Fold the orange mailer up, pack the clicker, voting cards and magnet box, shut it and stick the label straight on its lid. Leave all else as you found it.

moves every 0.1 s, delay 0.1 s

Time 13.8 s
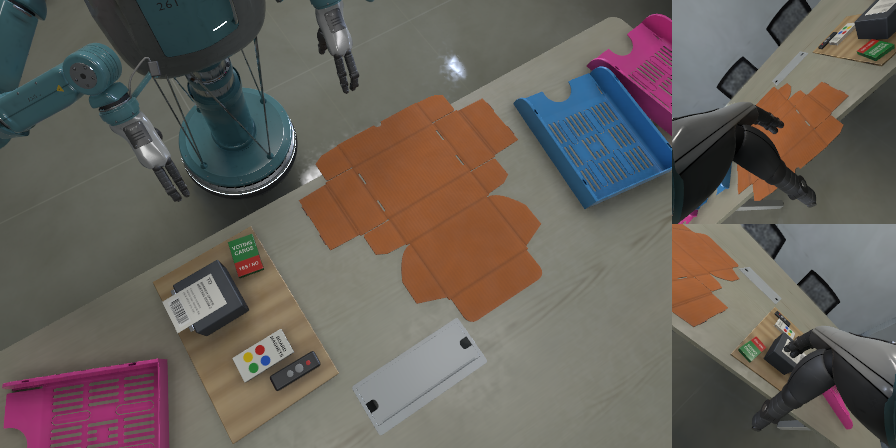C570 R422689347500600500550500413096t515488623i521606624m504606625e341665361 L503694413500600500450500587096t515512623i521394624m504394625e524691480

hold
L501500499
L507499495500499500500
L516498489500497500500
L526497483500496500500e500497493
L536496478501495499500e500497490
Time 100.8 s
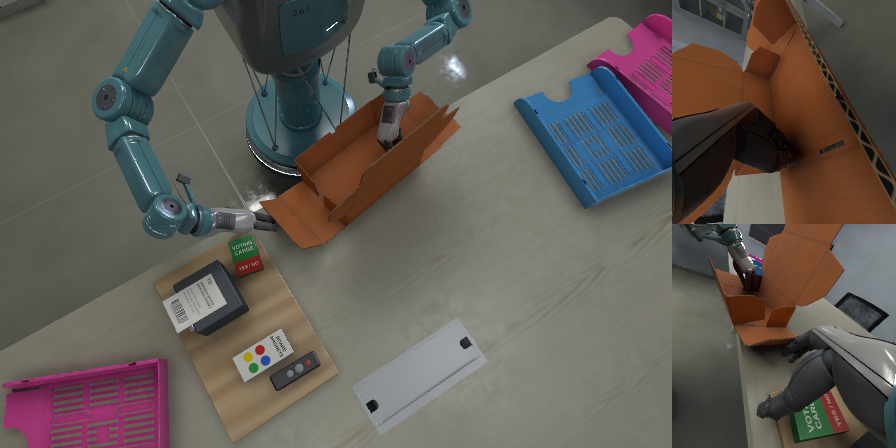C570 R457736339517595527598487485078t515500625i521594626m504593626e390694388 L544742388540589480542501591000t513461624i519451624m503448625e578716475

R520504517500500496500
R516495516500500490500
R512488514499500485500
R511485514498500482500
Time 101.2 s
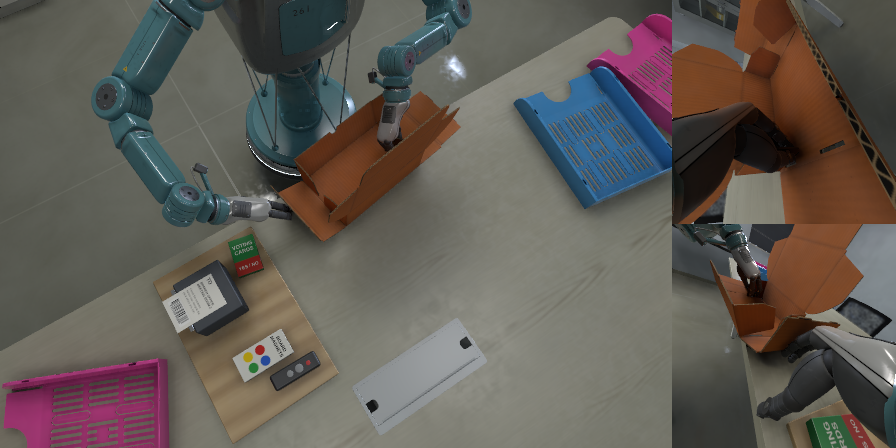C570 R465736347526593526596478485078t515500625i520593626m504593626e387695392 L544742388540589480542501591000t513462624i519451624m503448625e578716475

R511486514499501482500e487503515
R510487514502504484500
R510490514506507487500i501500500
R510493514510510490500i501500499
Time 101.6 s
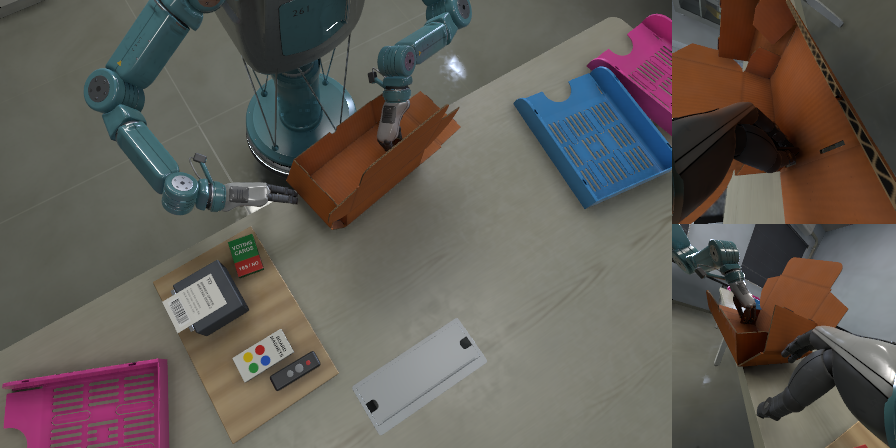C570 R470729353549584525587455481078t515500625i520593626m504593626e381697399 L544742388540589480542501591000t513462624i519451624m503448625e578716475

R510495514513511492500
R510496514513512493500i501501499
R511496516512513493500
R513497518511513492500i501501500
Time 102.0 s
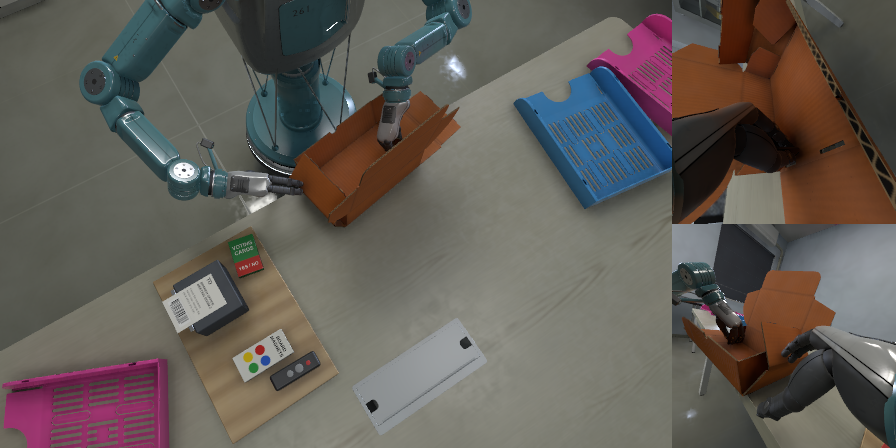C570 R475726360563572529576451458078t515500625i521593625m504593626e377698406 L544742388540589480542501591000t513462624i519451624m503448625e578716475

R517498518509513491500
R520498518506512490500i500500501
R522499514502508492500i499500501
R525501506496501494500e513517499
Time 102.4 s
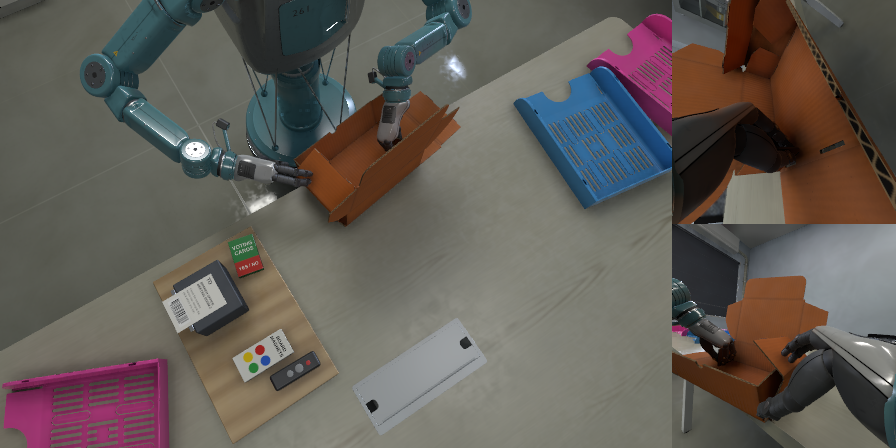C570 R482724367577559524560447440079t515500625i522594625m504594626e376704413 L544742388540589480542501591000t513461624i519451624m503448625e578716475

R524501499491493497500m501500499e518515488
R519501497489488501500e519510482
R514500498490487505500t500506501i500497500m500498500
R509500501492488508500t500508501
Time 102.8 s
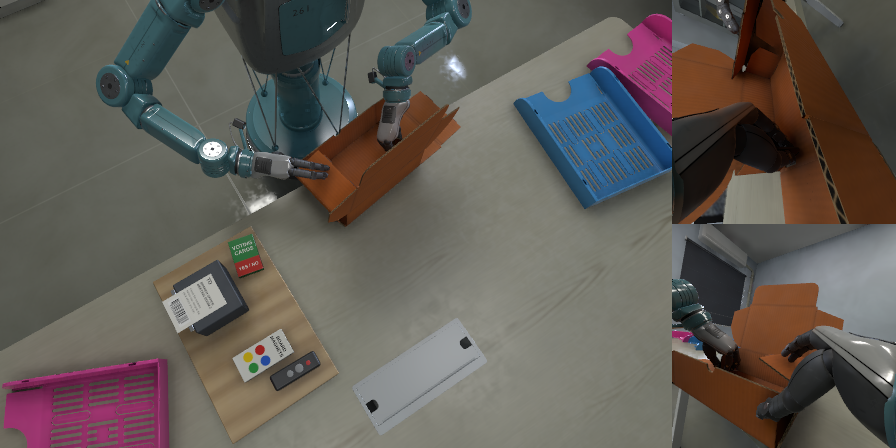C570 R491724368576561525564439454080t515498624i521594626m505594625e383707407 L544742388540589480542501591000t513462624i519451624m503448625e578716475

R506500502495491512500i500497500
R505500501499496516500i500498500m500498500
R505499500501499518500t500506500i500498500m500498500
R504499501502500519500t499497499i500503500m500501500
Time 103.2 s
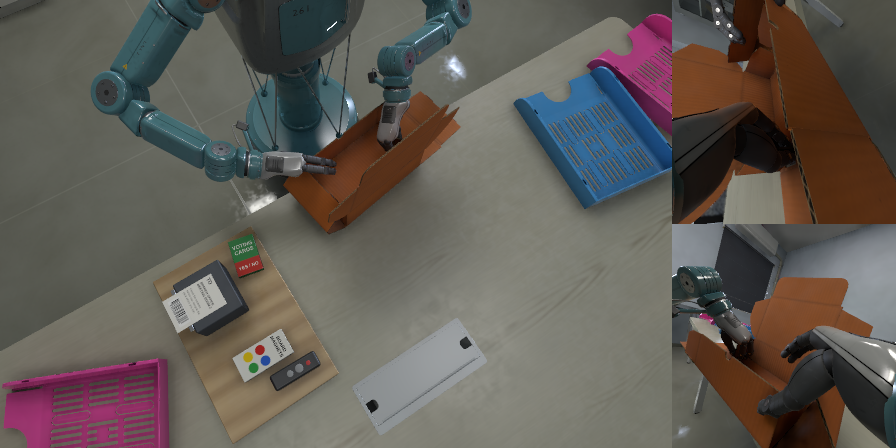C570 R493725369559576528580451464072t516504625i521590626m504592625e384695395 L544742388540589480542501591000t513461624i519451624m503448625e578716475

R504499501502500519500t499495499m500502500
R504499500502500519500t499494499
R505499499502500519500
R505499500502499519500
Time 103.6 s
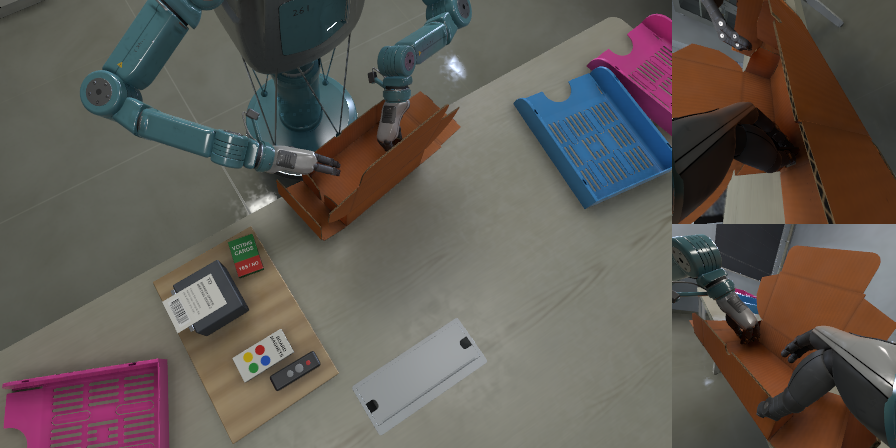C570 R494725370535588530590476464079t515499624i521593626m504593625e389690387 L544742388540589480542501591000t513461624i519451624m503448625e578716475

R506499500502501519500
R507498499501505518500
R509497498500509517500t500501500
R509496497500510516500t500502500
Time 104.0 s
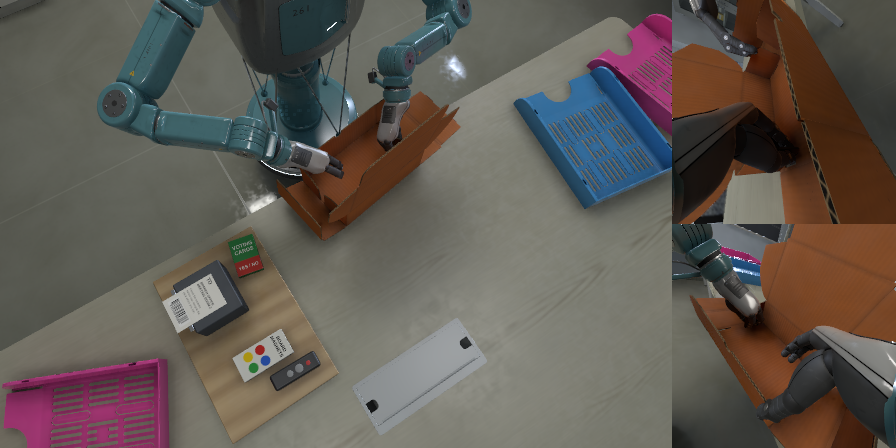C570 R495724370512594531591502459080t515498624i521593626m504593625e400691381 L544742388540589480542501591000t513461624i519451624m503448625e578716475

R507496497501508513500
R504498498
Rt500501500
hold
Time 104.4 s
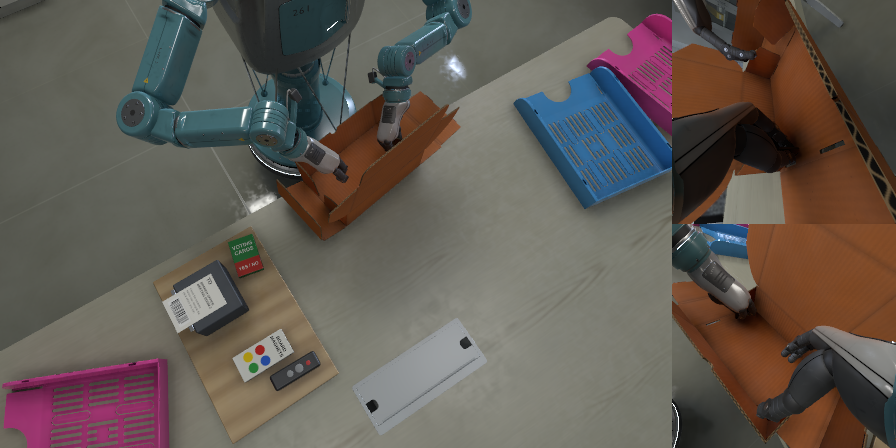C570 R498723369501595531586515451078t515499624i521593626m504593625e407691377 L544742388540589480542502591000t513461624i519451624m503448625e578716475

hold
Re502506502
Re506517505
Re510525507
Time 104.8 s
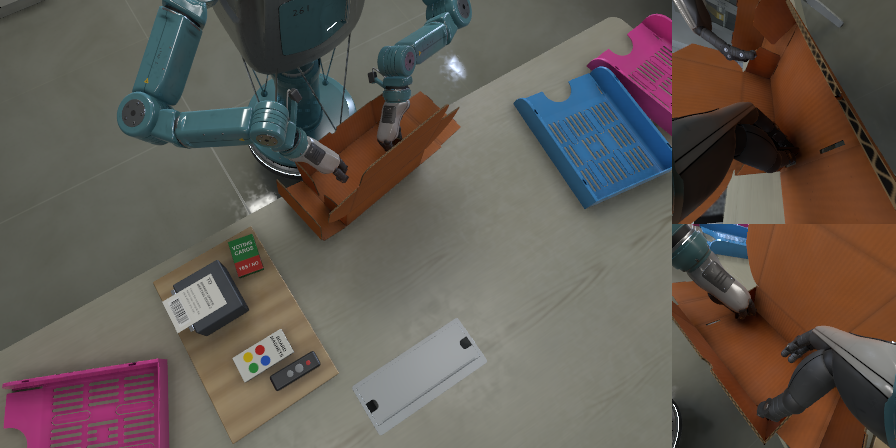C570 R497723369501595531586515451078t515500624i521593626m504593625e408694378 L544742388540589480542502591000t513461624i519451624m503448625e578716475

Re513528509
Re516528511
Re518528512
Re520527513
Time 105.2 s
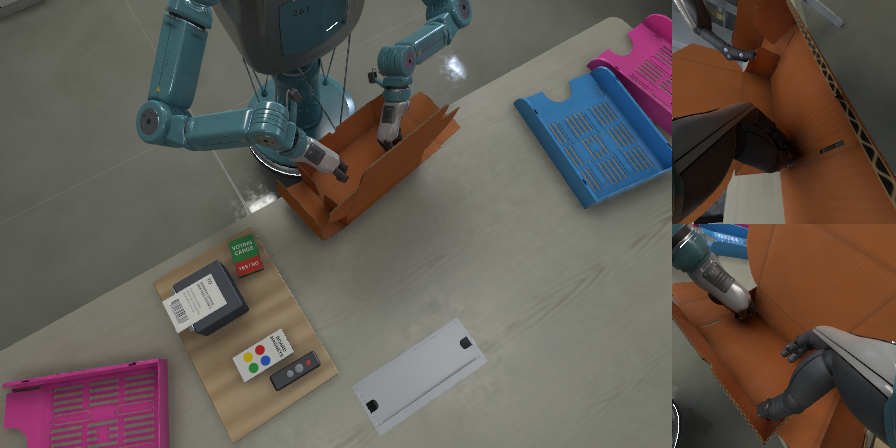C570 R497723369501595531586515451078t515500624i521593626m504593625e414706383 L544742388540589480542501591000t513461624i519451624m503448625e578716475

Re519523512
hold
hold
hold
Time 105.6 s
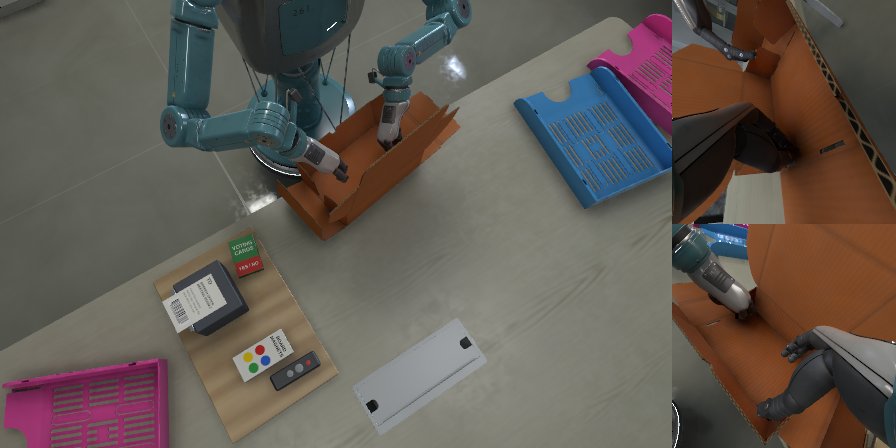C570 R497723369501595531586515451078t515500624i521593626m504593625e419712386 L544742388540589480542502591000t513461624i519451624m503448625e578716475

R500479499
R497460497
R486463489501502496500e487478488
R472478479504504491500e466487500
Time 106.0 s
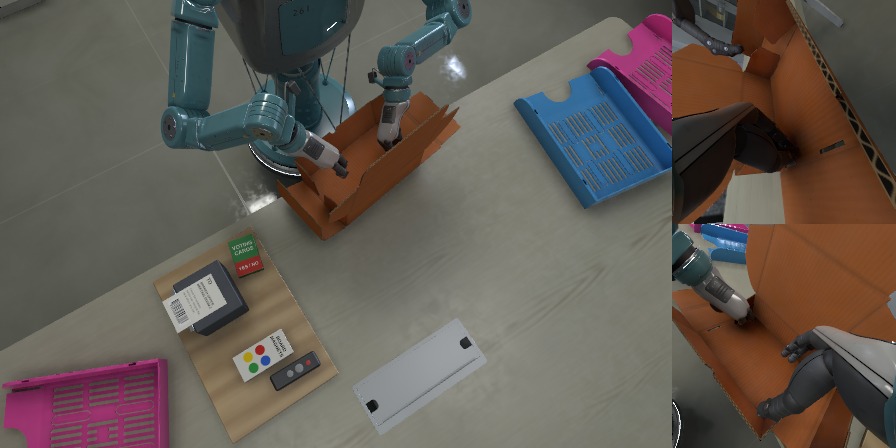C570 R496712368502595531586514451078t515500624i521593626m504593625e418706382 L544742388540589480542502591000t513461624i519451624m503448625e578716475

R461491472506505487500
R456499468506506485500
R454502467506506485500
R454503467506506486500
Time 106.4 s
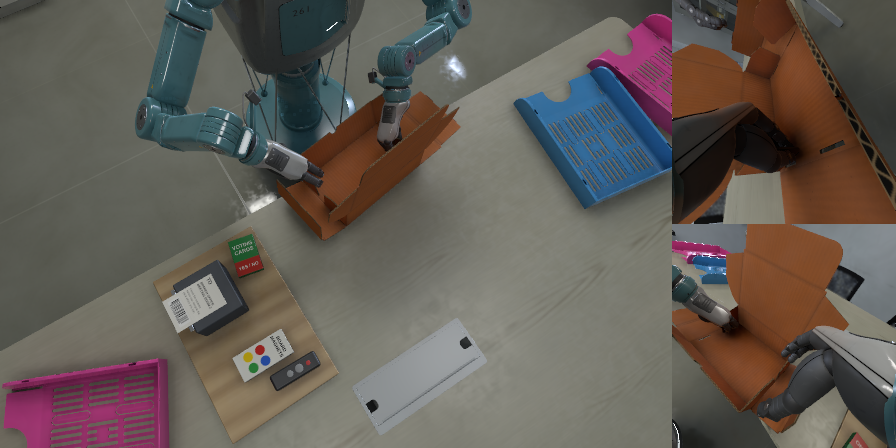C570 R480708356523590537583502445078t515500624i521593626m504593625e401706389 L544742388540589480542502591000t513461624i519451624m503448625e578716475

R459508469506506486500e485509518
R465515474505505488500e493512516
R478530484503503493500
R491544493
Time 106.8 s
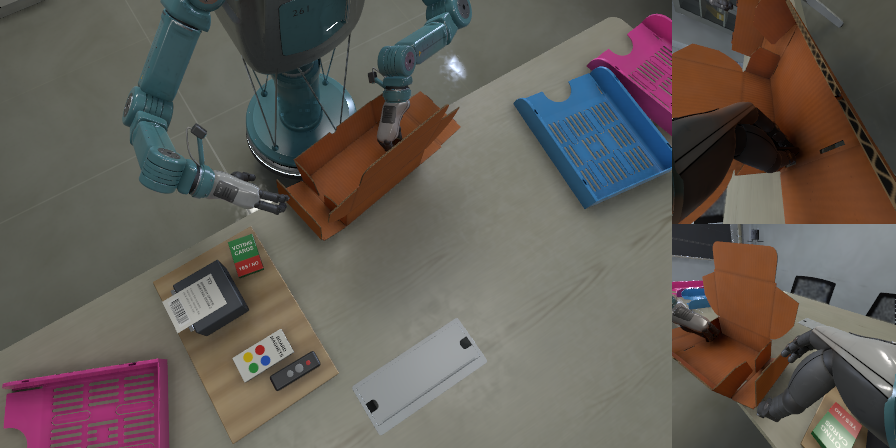C570 R464712345543580542578491438078t515500624i521593626m504593625e396710396 L544742388540589480542502591000t513461624i519451624m503448625e578716475

R498552498
R502552500
R508538505
R513522510500501500500
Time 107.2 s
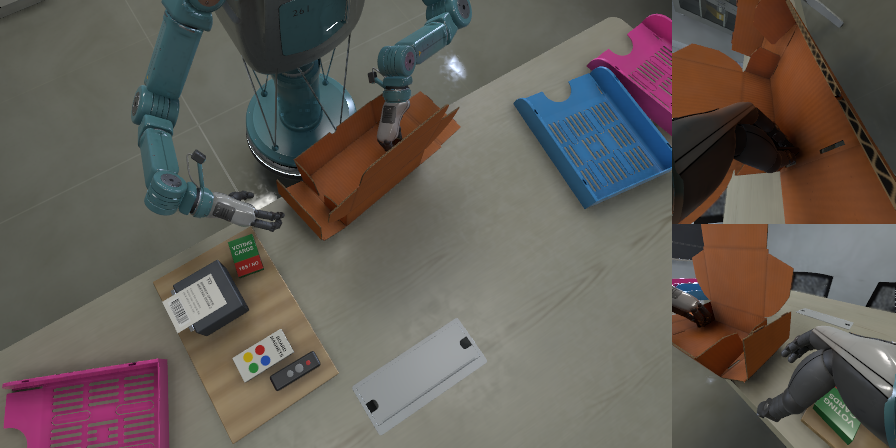C570 R463733344544580542578491438078t515500624i521593626m504593625e398717402 L544742388540589480542502591000t513462624i519451624m503448625e578716475

R514508513499504498500
R511501515499507495500
R508496515499510491500
R507494514499513488500
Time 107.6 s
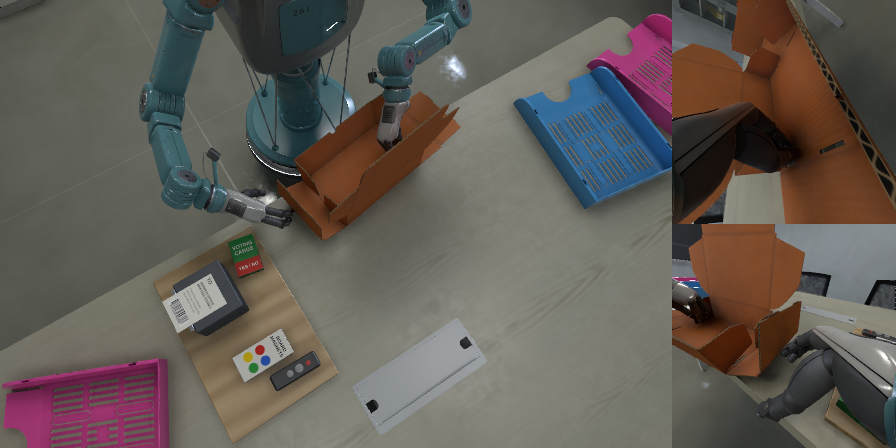C570 R469736350551578537572486432078t515500624i521593626m504593625e398723412 L544742388540589480542502591000t513462624i519451624m503448625e578716475

R507494515499515489500
R507494517500516490500
R508493517500516491500
R510493518500515491500e515515543
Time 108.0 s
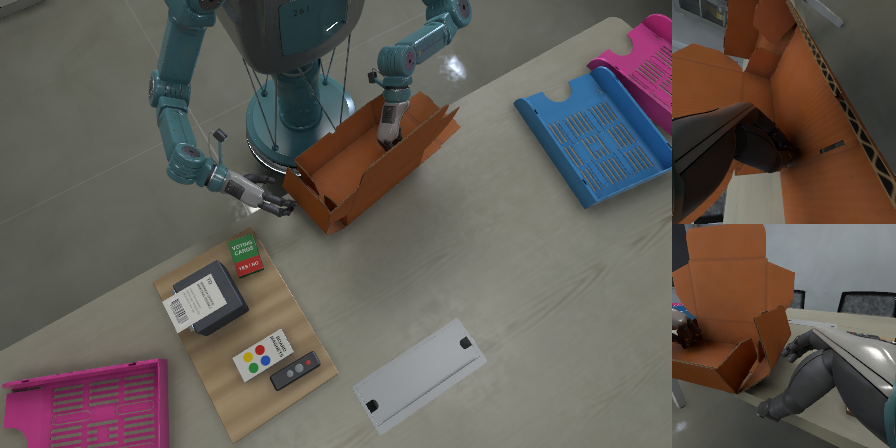C570 R472732357569568523551475418078t515500624i521594626m504593625e399730429 L544742388540589480542501591000t513462624i519451624m503448625e578716475

R513493518496513489500e521515545
R516492517492511489500e522512543
R519492514490506490500i501499499e514506531
R521493509490501491500e504501514
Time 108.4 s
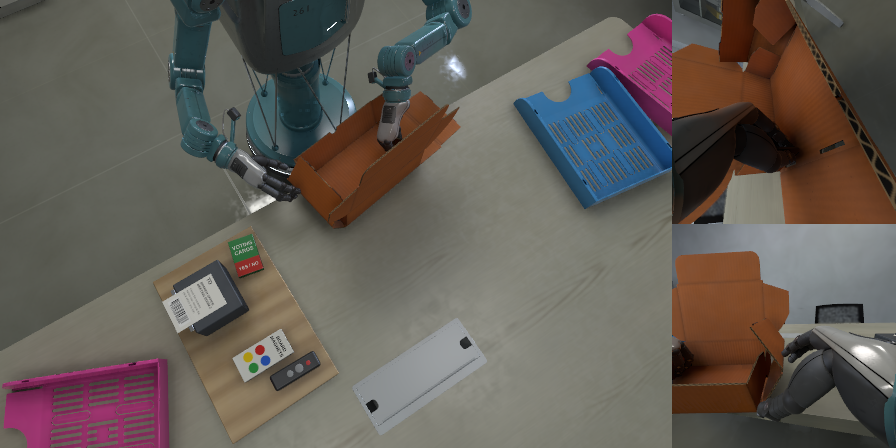C570 R478728364582557503531462413078t515500624i521594626m504593625e407735446 L544742388540589480542501591000t513461624i519451624m503448625e578716475

R522497502492493495500e497499491
R521499497493486499500
R518499495494483501500t500501501i500500501
R514500497496483503500
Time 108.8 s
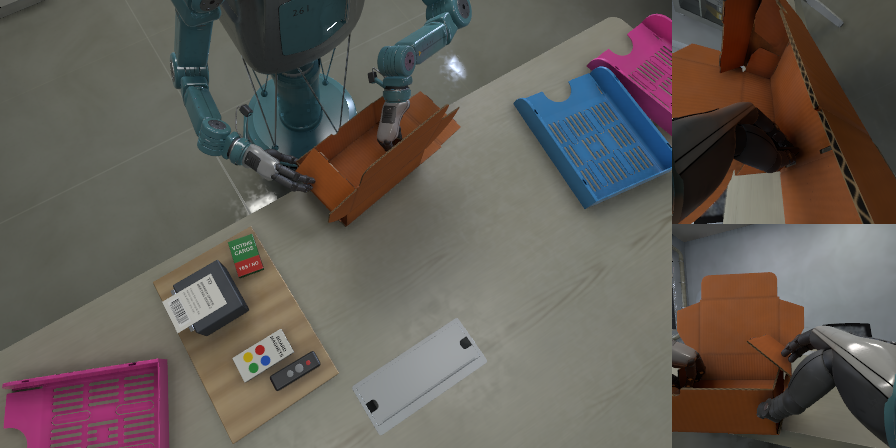C570 R487726365585553507538449423079t515499624i522593625m504594625e405734438 L544742388540589480542501591000t513462624i519451624m503448625e578716475

R509501498498489502500
Rt501503501
hold
Rt500504500
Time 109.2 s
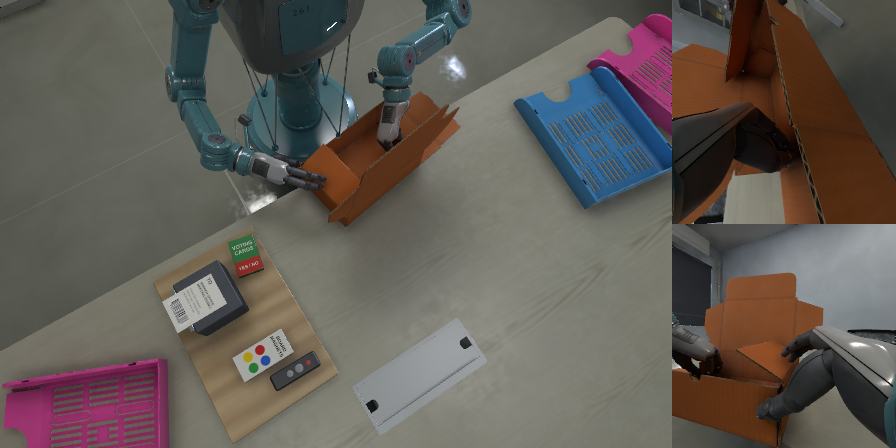C570 R489726365582555516549448430080t515499625i522593626m504594625e405733432 L544742388540589480542502591000t513461624i519451624m503448625e578716475

R502501499500499501500
R505501500497493503500
R507500501495487505500m499498501
R508500503494485507500
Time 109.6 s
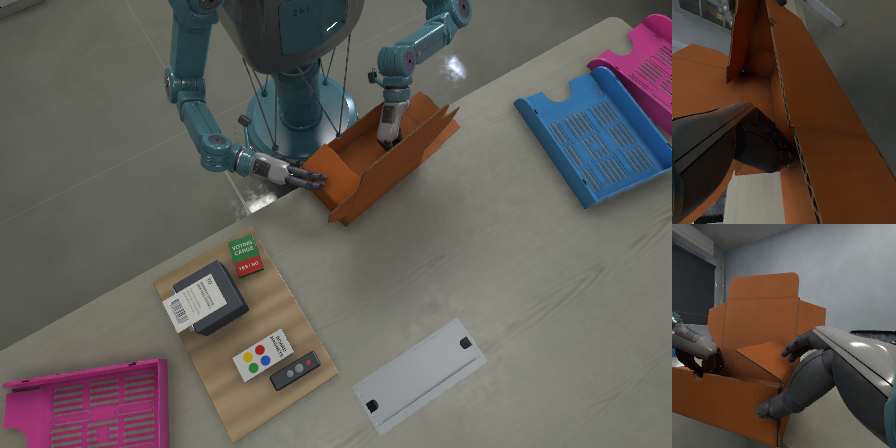C570 R490726365579557520555447436079t515499624i522593626m504594625e405732427 L544742388540589480542502591000t513461624i519451624m503448625e578716475

R509500503493485508500
R508501504493485508500t501504500
R508501504494485508500m500498500
R507501504495488510500
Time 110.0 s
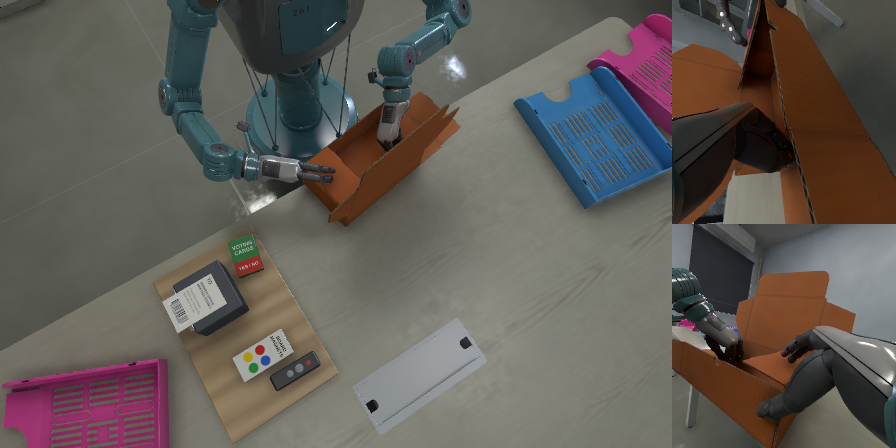C570 R493726367567568530573448456077t515501624i522593626m504593626e405728415 L544742388540589480542501591000t513461624i519451624m503448625e578716475

R506500503496492513500
R504498502498496516500t500502501
R503498502500499517500
R503498502501501518500t499501501
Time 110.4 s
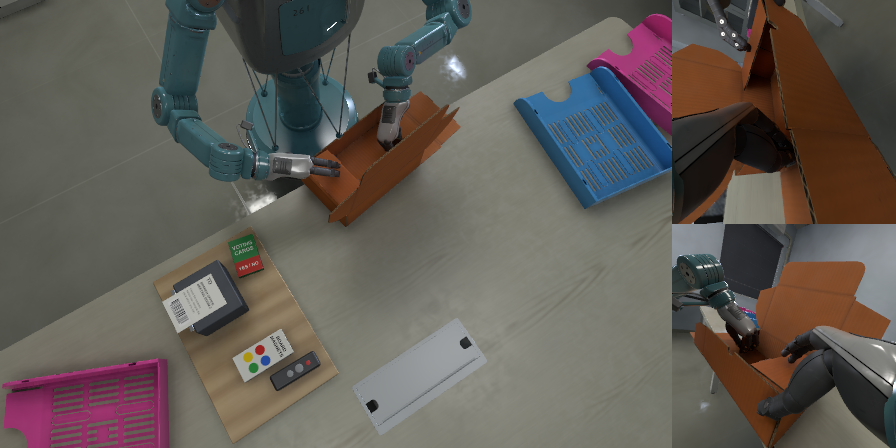C570 R494726369548582533587463467076t516502625i522593626m504593626e404722405 L544742388540589480542501591000t513461624i519451624m503448625e578716475

R504498501500502519500m501500500
R504498500500502519500
R504498500500502518500t499500500
R505497499501504517500
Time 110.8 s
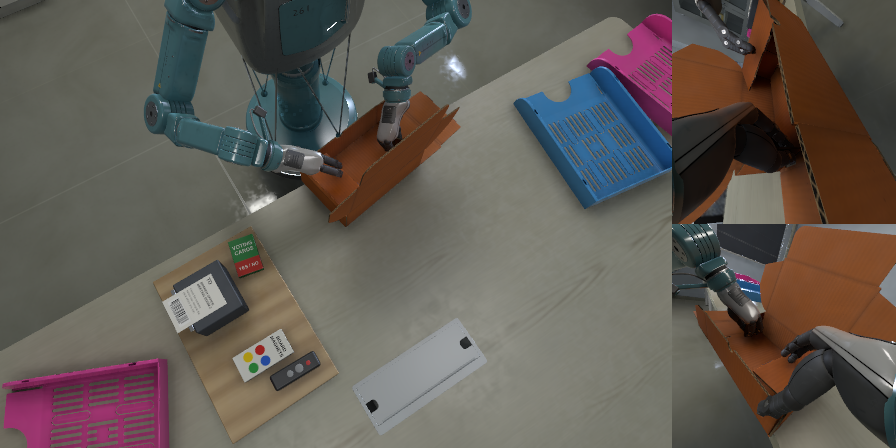C570 R495725370524592532593488464076t515502625i522593626m505593626e407715394 L544742388540589480542501591000t513461624i519451624m503448625e578716475

R507497498501507516500t499500499m500500499
R509496498500509516500m499500499
R509496498500509515500
R505498497500506509500t500499500m499501500
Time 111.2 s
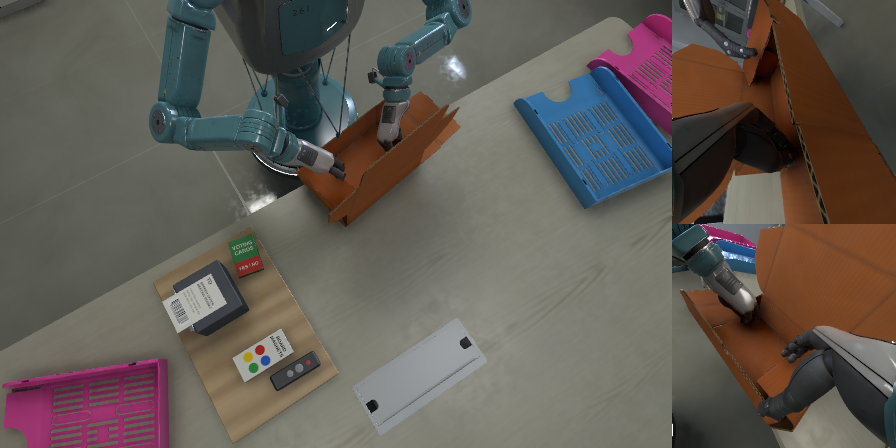C570 R497723370505595531588510454076t514502624i522593626m504592625e416711386 L544742388540589480542501591000t513461624i519451624m503448625e578716475

R502500498
Rt501499500
Rm500502501
R501501499500500501500t501503500i499498500m500497501
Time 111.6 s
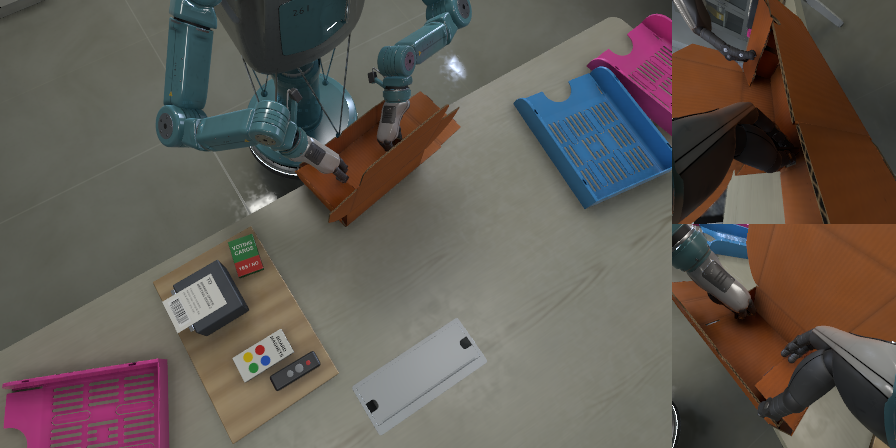C570 R498723369501595530586515451077t515501624i522593626m504593625e417710385 L544742388540589480542502591000t513461624i519451624m503448625e578716475

R504502498497502503500t500509500i499492500m500491501
R507503496493503505500t500512500i500489500m500488500
R508503496491504507500t500512500i500489500m500488500
R508503495491504507500t500511500i500489500m499488500
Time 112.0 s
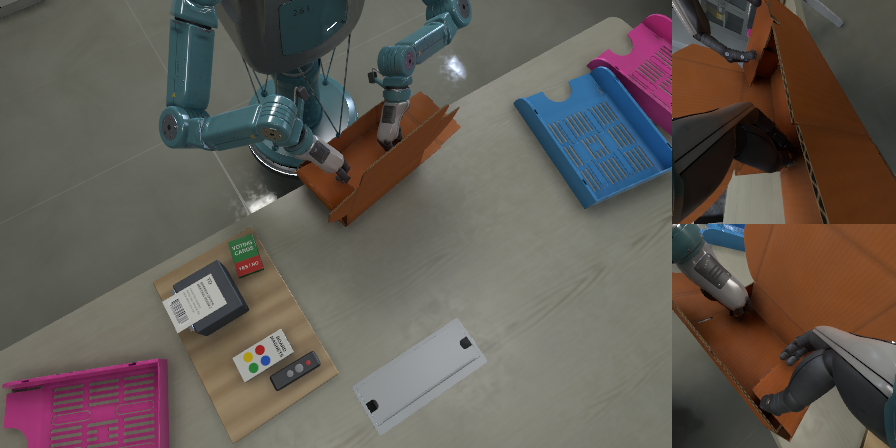C570 R500723368496597522583516446055t515512624i521582626m505582625e421709383 L544742388540589480542502591000t513461624i519451624m503448625e578716475

R509504495492504506500t500510500i500488500m499488500
R509506494493504504500t500509500i500488500m500490500
R508508494495504502500t500508500i500494500m500495500 L502511501
R507510493496504501500t500503500i500497500m500498501 L502512500
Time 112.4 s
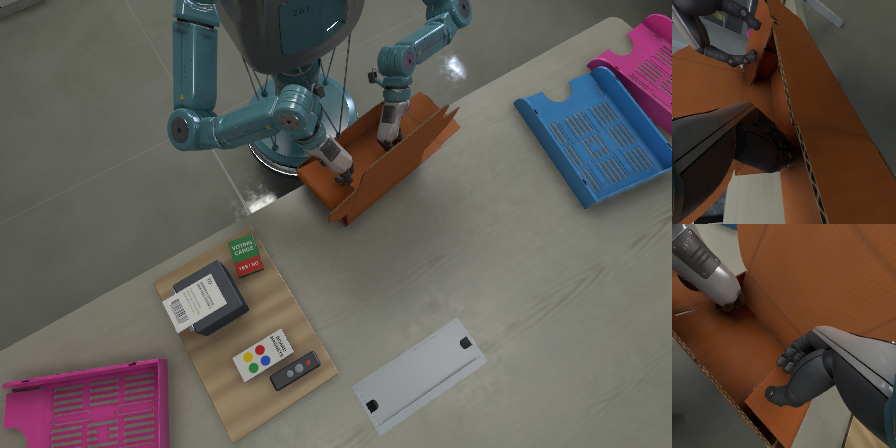C570 R503725366491599512579515440029t515523624i521569626m505566624e426709382 L544742388540589480542502591000t513461624i519451624m503448625e578716475

R507512492496503501500t500503500 L502513500
R507514491496504501500t500503499i500496499m500503502 L502514501
R505520490494505500500t500501500i500499500m499509504 L502515501
R502527489490505500500i500501500m499513505 L502516500
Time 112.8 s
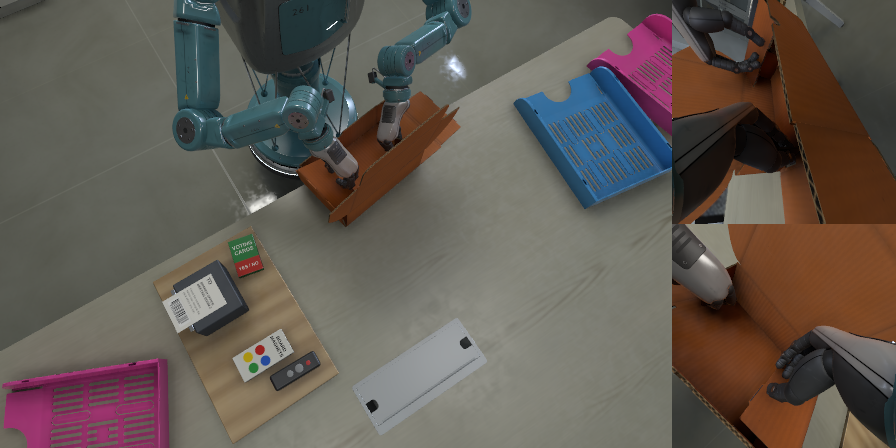C570 R506728363491600504575509434022t516524624i521566625m505556620e428710383 L544742388540589479542502591000t513461624i519451624m503448625e578716475

R498534487489504500500t499503500m499515506
R501503496501500500500i500501500m499517506 L501503497501500500500
R501503496502499499500t499509499i500501500m499516506 L501502497501500500500
Rt499511499m499518507 L501503497
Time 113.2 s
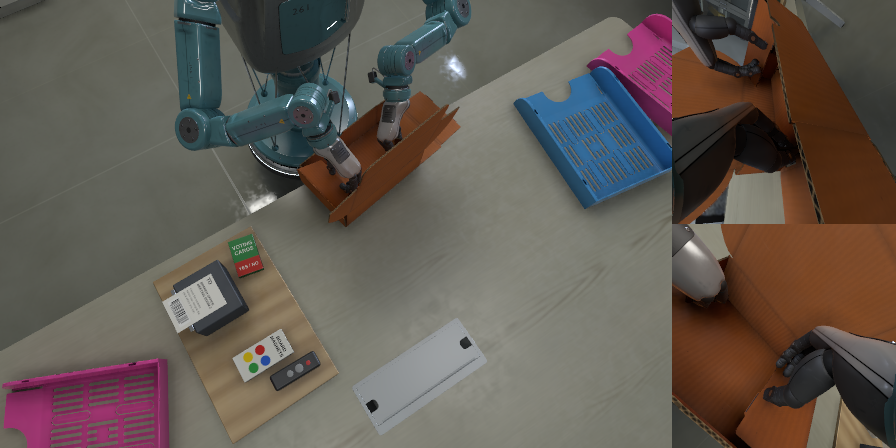C570 R507728362490600499573507432027t515523625i521567625m504562622e429710383 L544741388540589479542503591000t513461624i519451624m503447625e577716475

Rt499506500m499518507
Rt500499500m499516506
Rt500497500i500501500m500518505
R498503499504498503500t500491500i500507500m500524504 L501504499
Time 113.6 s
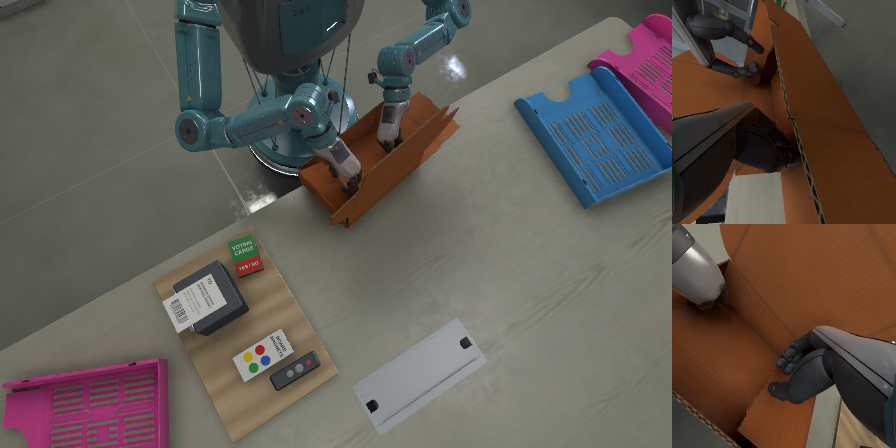C570 R508727361492600498573505432026t515526624i521568625m504566624e428710383 L544741388540589479542503591000t513461624i519450624m503447625e577716475

R497499500508494507500t500487500i500512500m500532502 L501505499
R497499499510490509500t500483500i500516500m500535500 L501506499
R497500498510488509500t500482500i500517500m499534496 L501507499
R496500498509486508500m499525495 L501508499
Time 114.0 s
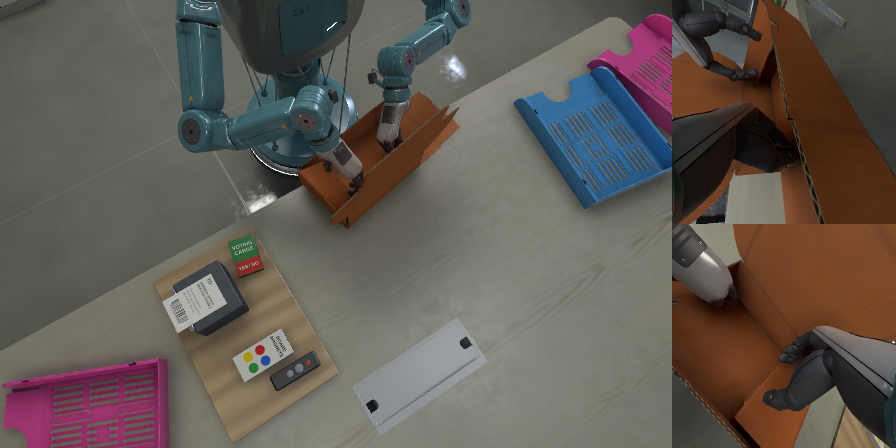C570 R506725362481598508580520443069t515509625i521586626m505600625e432706380 L544741388540589478542503591000t513461624i519451624m503448625e577716475

R495501497508485506500m499514496 L501509499
R495501497507484506500m499505498 L502511500
R496500497506484506500m499499500 L502512500
R496500497505484505500m499494502 L502513500
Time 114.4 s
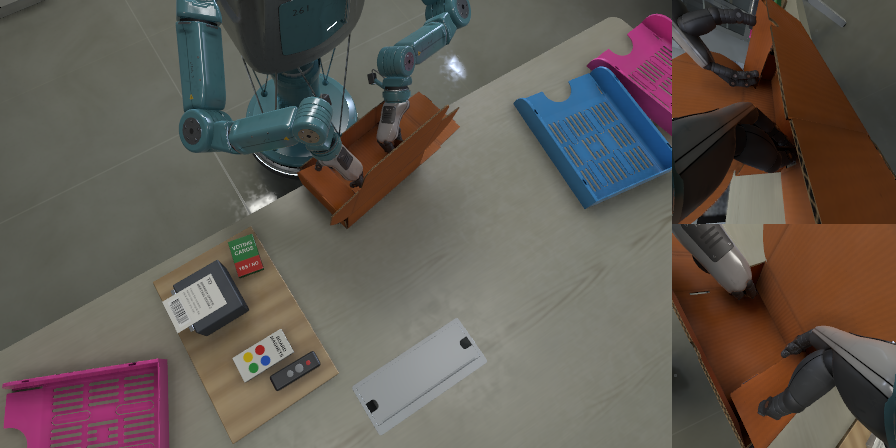C570 R504725361470595510588532465086t515502624i521591625m504614621e434703378 L544742388540589478542504591000t513462624i519451624m503448625e577717476

R495501497503483503500m500490503 L502514500
R495501496502483502500m500488503
R495501495502483501500m500487502 L502514500
R495501495502484500500m500485502
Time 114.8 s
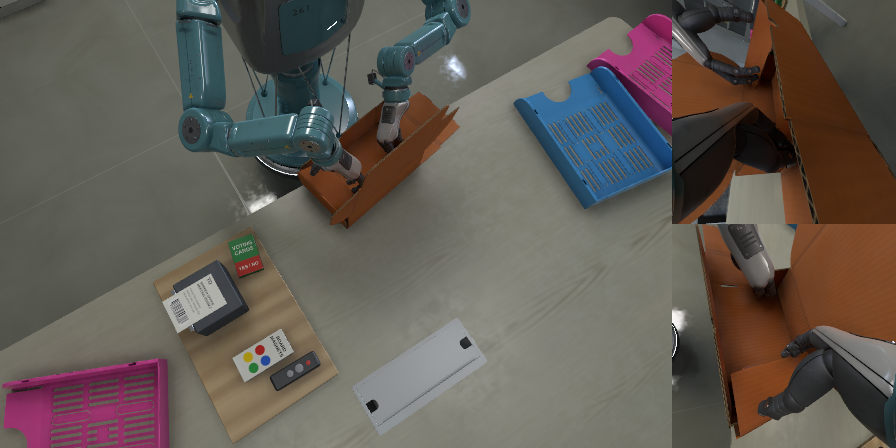C570 R502724360465594505593535490081t515502624i521591625m504604624e434700376 L544742388540589477542504591000t513462624i519451624m503448625e577717476

R494501495501484498500m500484502
R494502494500484496500m500486501
R494502494501484495500m500490500
R495503493501485494500
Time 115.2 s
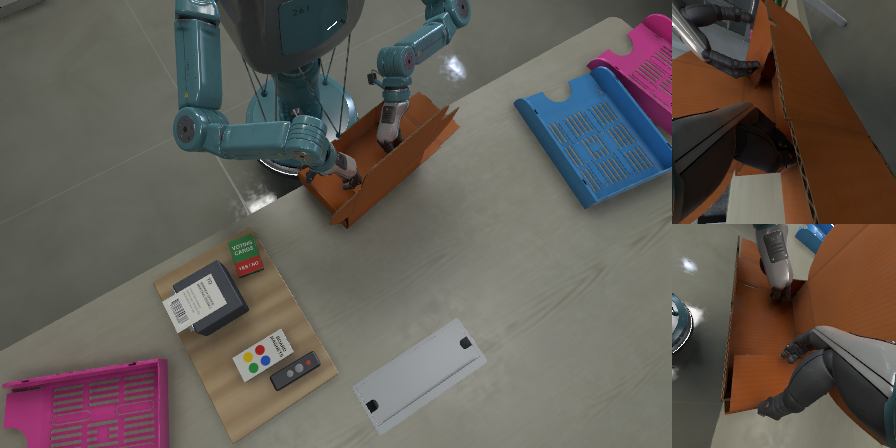C570 R499724358471596497595529513073t515502624i521591625m504588625e431700376 L544742388540589477542504591000t513462624i519451624m503448625e577717476

R495504493502486491500
R495506494502491488500m500499501
R496507496502497487500m500500501
R497507499502503487500m500501501
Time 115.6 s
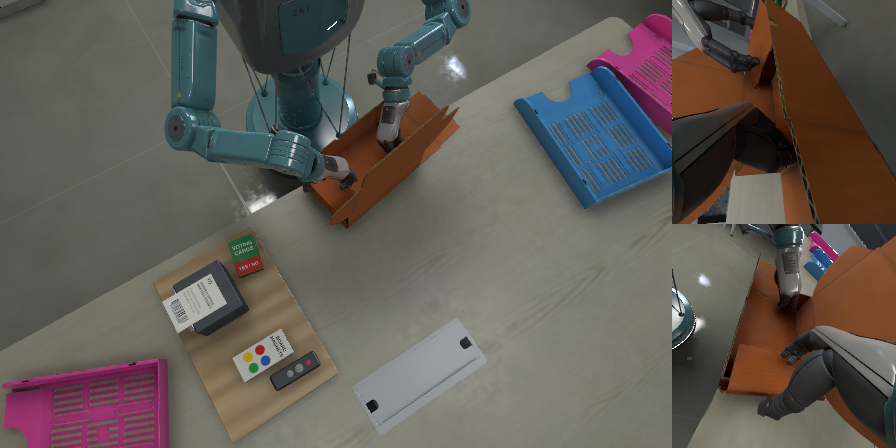C570 R498725356488599496595513527072t515502624i521591625m504587625e424702378 L544742388540589477542504591000t513462624i519451624m503448625e577717476

R498507501503508489500m500502500
R499506502502511493500m499503500
R501504503501512497500m499503500
R502503503501512500500m499503500
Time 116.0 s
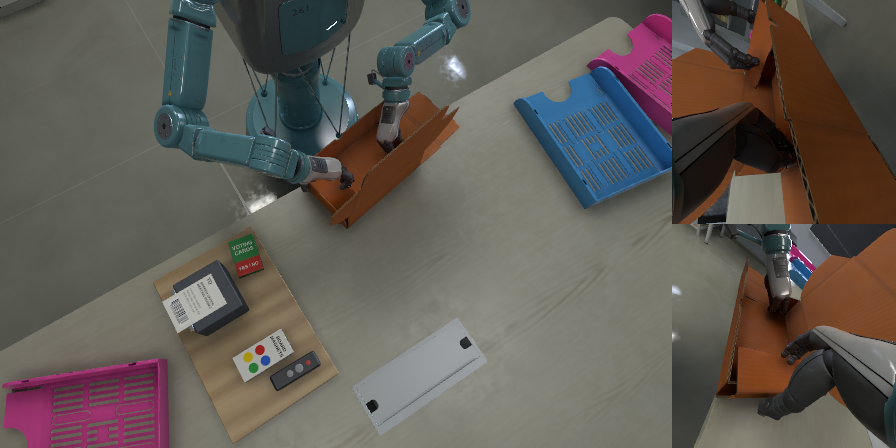C570 R498727358500600499599501514073t515502624i521591625m504589625e417706382 L544742388540589477542504591000t513462624i519451624m503448625e577717476

R503502503501511501500m500503500
R503502503500509501500t502501500
R503502502500508501500
R502502502501506500500t505503501
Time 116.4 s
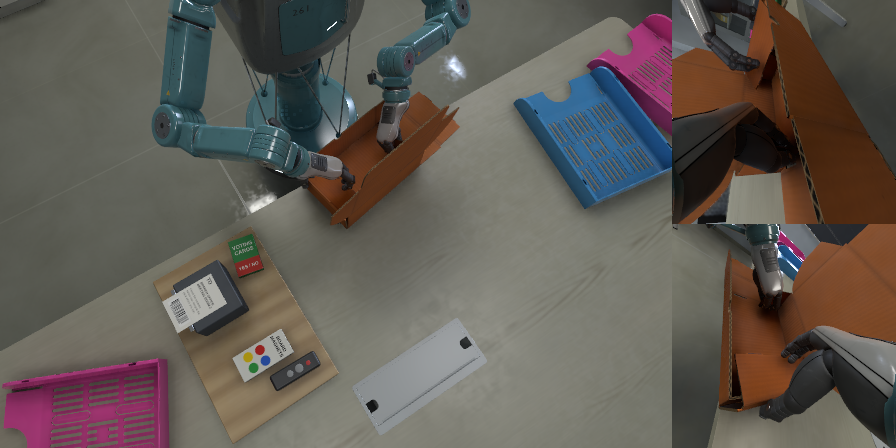C570 R498727359498600499600502501076t512500624i521591625m504592625e416707383 L544742388540589478542504591000t513462624i519452624m503448625e577717476

R502502501501503500500
Rt506503501
Rt505502500
Rt503505500i500497500m500499500
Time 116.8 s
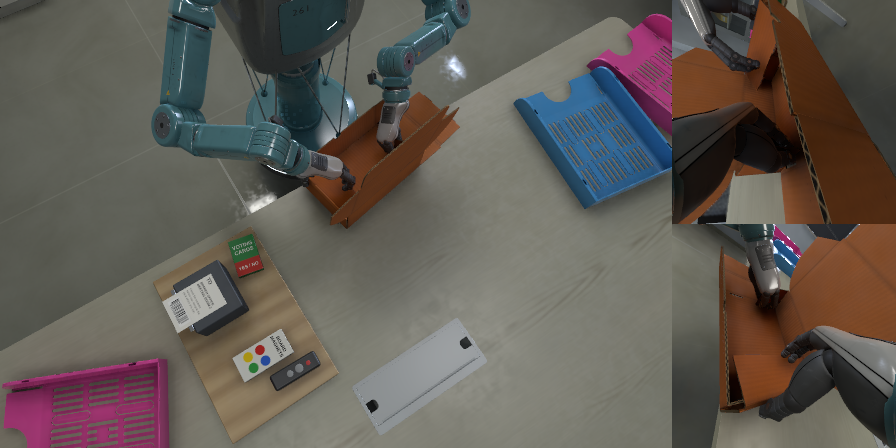C570 R498727359498600500600502499076t513501624i521591625m504592625e416708383 L544742388540589478542504591000t513462624i519452624m503448625e577717476

R501501500500503499500t503509501i500495500m500497500
R501500500500506498500t503509501i500495500
R500500500500509498500t503506501i500498500m500498500
R500500498500512498500t503502500i500501500
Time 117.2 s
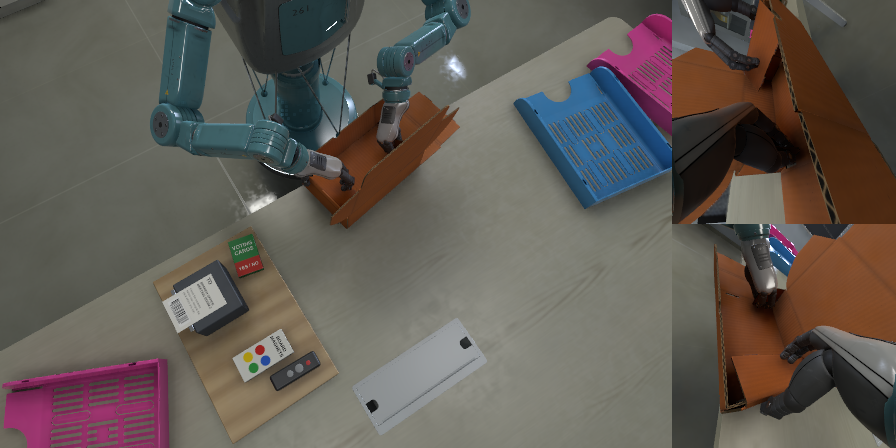C570 R498727359500600499600500491069t512504624i521586625m504591625e414708385 L544742388540589478542504591000t513462624i519452624m503448625e577717476

R500500498500513498500t503500500i500503500
R500500498500512498500t504499500m499500500
R500501498501511501500i500502500
R501502497502509504500t505499500m499500500
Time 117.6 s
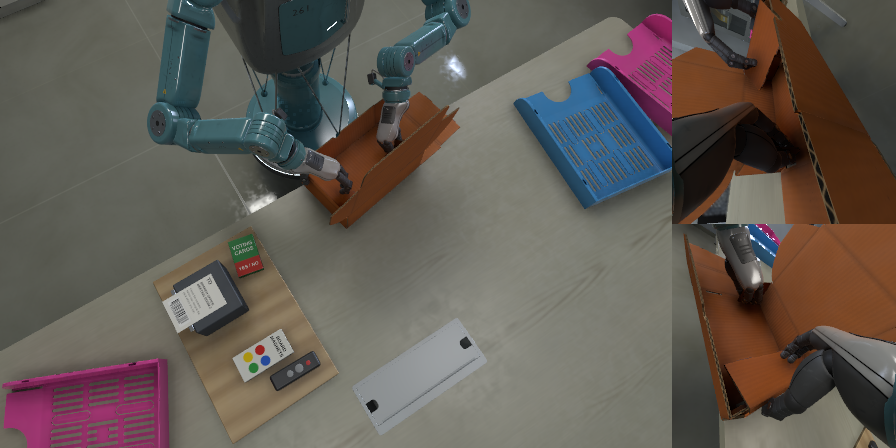C570 R497727358502600499597498475073t510503624i521589625m505592625e413710386 L544742388540589477542504591000t513462624i519451624m503448625e577717476

R503504497502506506500i500501500
R503505498502504507500i500501500
R502505498502502507500t505500501
R502507498503501507500i500501500
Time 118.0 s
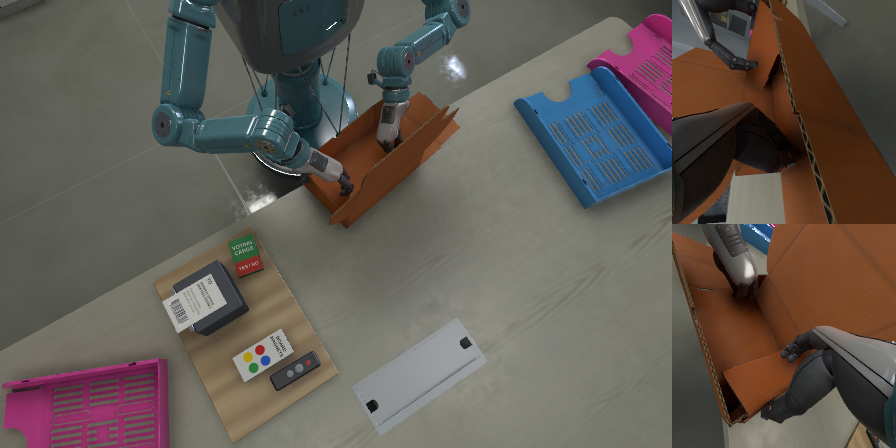C570 R498726358495600501596505471076t510500624i521590626m506591624e417708384 L544742388540589477542504591000t513462624i519451624m503448625e577717476

R501507498503500506500
Rt505504501i500499500
R500507499t505509501i500496500m498498501
Rt505513501i500494500m499497501
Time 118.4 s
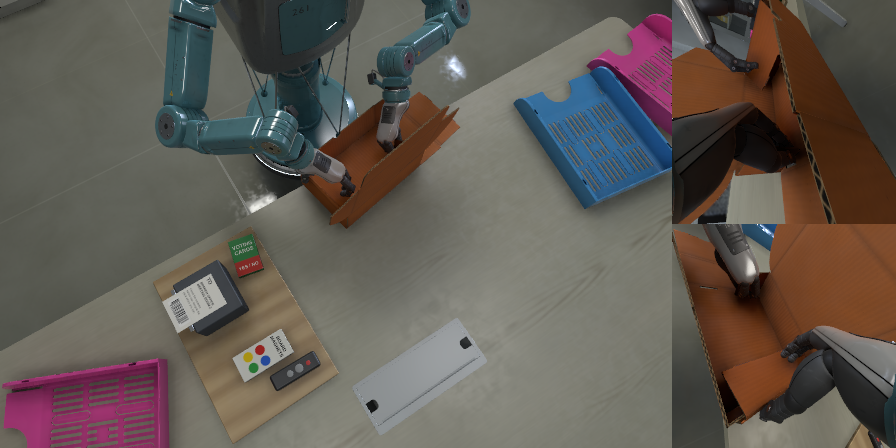C570 R498727358492600502596508472076t510499624i521589626m506592624e418708383 L544742388540589477542504591000t513462624i519451624m503448625e577717476

hold
R499505498501497501500t505509501i500499500
R497503498500491499500t505506501i500502500m498498502
R494503502500489497500t504504500i500504500
